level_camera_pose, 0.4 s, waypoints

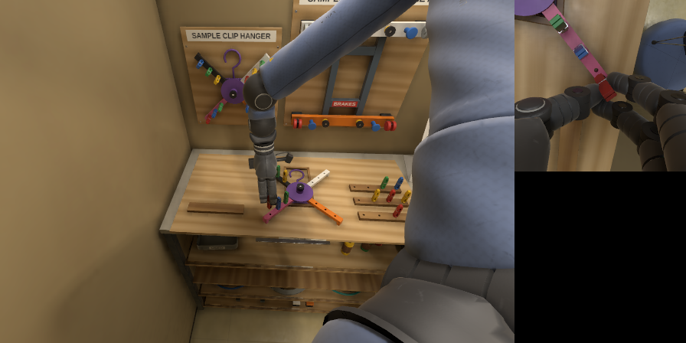R 33 604 538, 8 99 -15, 3 -16 -99, 0, tips 0 -8 175, 15 16 178, -15 1 174. Base. Head -32 41. Camera 1544, 0 67 74, 100 0 0
R508651384508599485503484401000t500500500i500500500m500500500 B500500500 E500500

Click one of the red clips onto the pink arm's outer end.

R509659385508599485506484401000t500526485i500469484m500485492
